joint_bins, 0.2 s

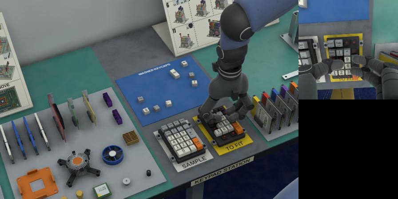R joints 118 17 -128 120 -53 10 -83, 626 -30 889, 0 0 -100, 0 -100 0, 17, tips 0 -22 159, 15 20 160, -15 15 159. Torso joints 655. Camera -237 438 1964, 67 -19 -72, -31 -95 -3

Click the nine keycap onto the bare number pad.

129 129 129 128 127 129 128 33 128 129 128 128 128 128 128 128 128 128
